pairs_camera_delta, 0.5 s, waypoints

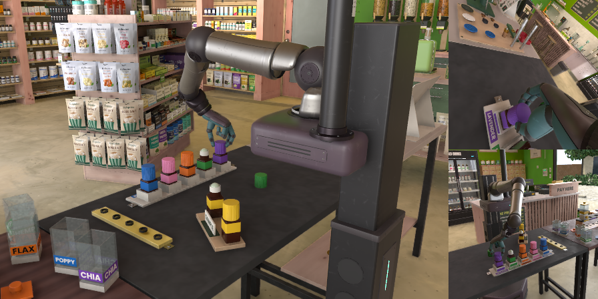R -16 -24 1628, 0 95 31, 100 -1 3, 34, tips 11 23 124, 25 71 125, 6 72 125, -11 43 56, -22 41 51. Base. Camera 582, 0 -95 -30

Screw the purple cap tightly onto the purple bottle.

position x=+1 y=-1 z=+1 rotation rx=-0.1 ry=+8.8 rz=+2.7 grip=-16 thumb thumb_x=+12 thumb_y=+37 thumb_z=-14 index index_x=-3 index_y=-19 index_z=-6 middle middle_x=-1 middle_y=-18 middle_z=-7 ring ring_x=+1 ring_y=-1 ring_z=+0 little little_x=+1 little_y=-1 little_z=+1 | base forward=+0 left=+0 turn_left=+0.0
